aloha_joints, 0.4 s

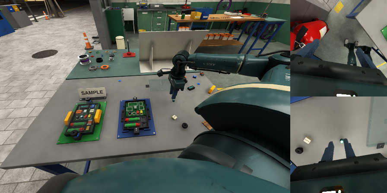R joints 71 88 -80 111 -94 82 -36, 359 -440 65, 0 0 -100, 86 -51 0, 30. L joints -24 119 26 97 116 -86 19, 421 416 238, 0 0 -100, 0 -100 0, 110. Torso joints 397. Base. Head -37 44. Camera 95 -49 479, 58 -43 -69, -60 -80 0
[-0.422, 2.081, 0.450, 1.696, 2.028, -1.492, 0.326, 1.00, 1.244, 1.540, -1.399, 1.941, -1.635, 1.431, -0.628, 0.27, 0.397, 0.000, 0.000, 0.000, -0.640, 0.768]

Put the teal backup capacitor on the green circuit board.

[-0.421, 2.081, 0.449, 1.696, 2.027, -1.492, 0.326, 1.00, 1.214, 1.567, -1.416, 1.902, -1.640, 1.384, -0.692, 0.27, 0.397, 0.000, 0.000, 0.000, -0.640, 0.768]
